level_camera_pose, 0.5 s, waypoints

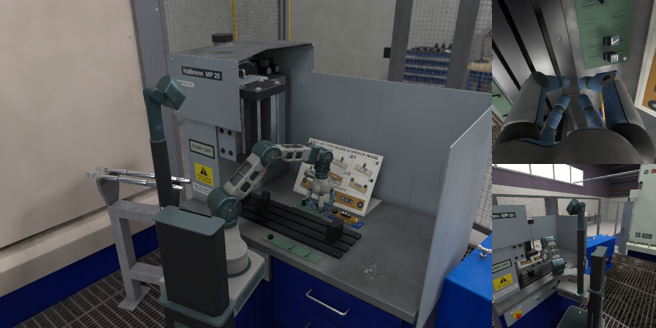R 308 961 1591, 0 100 0, 99 0 -14, 31, tips 0 -25 158, 24 0 157, 0 25 157, -25 0 158. Base. Camera 1034, -2 42 91, 100 4 0
R577740648500600500599500486031t500500500i500500500m500500500r500500500 B500500500

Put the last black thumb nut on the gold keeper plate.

R559740639499600499568501573031i501500500
